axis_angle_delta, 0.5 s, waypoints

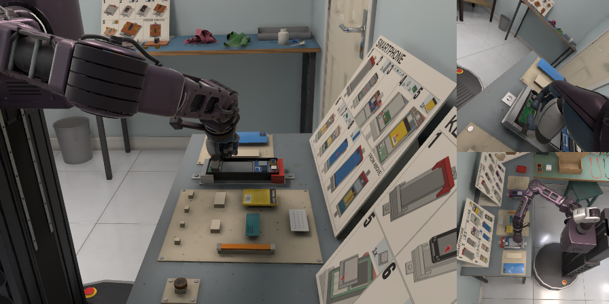R 406 -26 825, -4 -5 -100, -3 100 -5, 7, tips 14 25 91, 15 51 92, 5 38 54, -9 35 48, -18 35 43. Base. Camera 547 -835 1234, -13 90 -41, 99 12 -4

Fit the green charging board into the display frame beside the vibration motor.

position: -0.1 0.0 -0.1; gripper: 0.0; thumb: 0.1 0.5 -0.2; index: 0.1 -0.5 -0.2; middle: 0.0 0.0 0.0; ring: 0.0 0.0 0.0; little: 0.0 0.0 0.0
base: 0.0 0.0 0.0
